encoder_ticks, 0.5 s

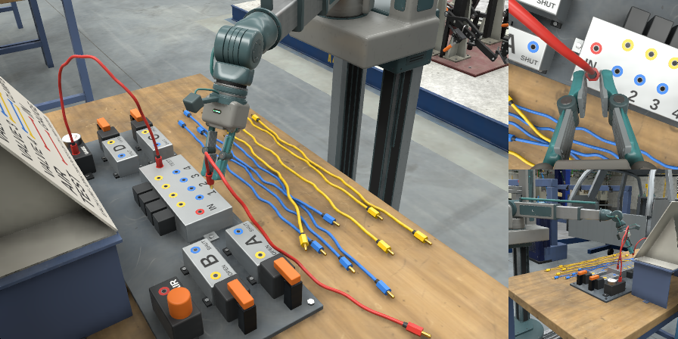R joints -34 90 131 102 -4 -62 12, 719 432 123, 41 21 -89, 39 -92 -4, 14. Torso joints 700. Camera 1053 1131 633, -43 -71 -55, -85 53 -3
1664,3067,131,102,2008,1337,2188,14,700

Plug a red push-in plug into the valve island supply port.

1665,3035,139,111,1979,1424,2239,0,700
